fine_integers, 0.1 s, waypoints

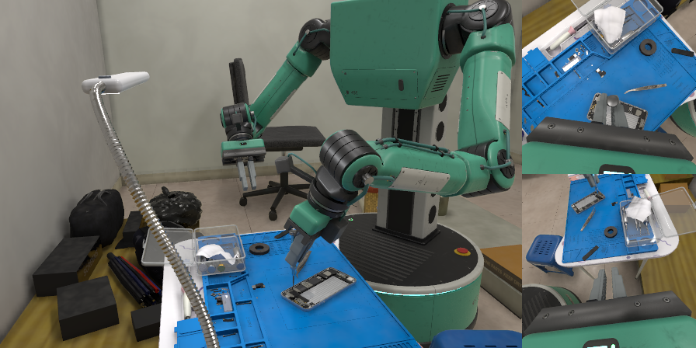R 537 -123 102, 37 59 -72, 84 -54 0, 11. L 710 172 74, 6 -45 -89, -100 -9 -2, 9. Camera 1198 578 410, -68 -68 -28, -70 71 -3
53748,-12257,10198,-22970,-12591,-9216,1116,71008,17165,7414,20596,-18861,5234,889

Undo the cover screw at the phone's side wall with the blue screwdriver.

53739,-12275,10168,-22960,-12553,-9194,1116,70621,17050,6919,26683,-11164,6642,48
